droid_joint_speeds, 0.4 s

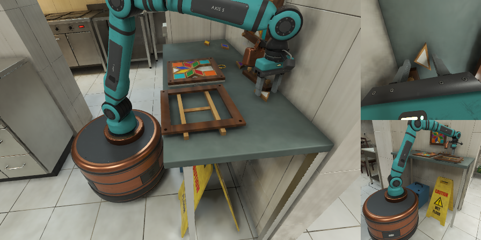R joints 29 19 84 0 77 -128, 748 -377 885, 0 0 -100, -99 -16 0, 56. Camera 396 -921 1232, 4 78 -63, 99 -10 -6

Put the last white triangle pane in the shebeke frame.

[0.00, 0.00, 0.00, 0.00, 0.00, 0.00, 0.85]
